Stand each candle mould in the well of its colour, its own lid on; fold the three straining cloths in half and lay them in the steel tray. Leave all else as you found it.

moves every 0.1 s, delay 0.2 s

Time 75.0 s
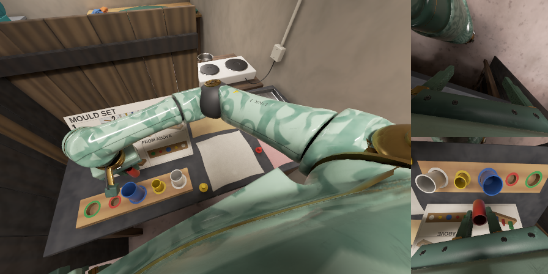C555 R436609297491598515416500446029e509552321 L413638222501600499412500453110e457597167 E472555

B500536520
B500529516
B500521512
B500513507
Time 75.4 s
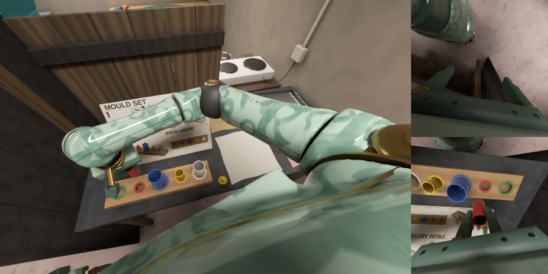C555 R436610297491598515416501446029e508552321 L414638222501600500412501453110e457597166 E472555

hold
hold
hold
hold
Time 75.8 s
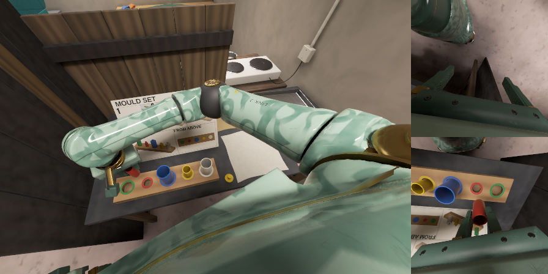C555 R436610297491598515416500446029e506552320 L414638222501600500412501453110e456597165 E472555

hold
R501508500
R503517500
R503528500
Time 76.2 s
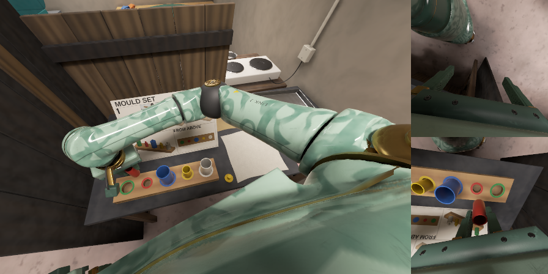C555 R436610297491598515416500446029e506552320 L414638222501600499412500453110e456597165 E472555

R503535499
R503539499
R502538499
R501528499
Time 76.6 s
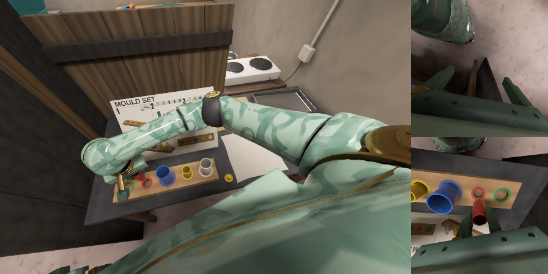C555 R437623297491599515416501446029e507559318 L413638222501600499412500453110e456597165 E472555

R500517499
R500508500
hold
hold
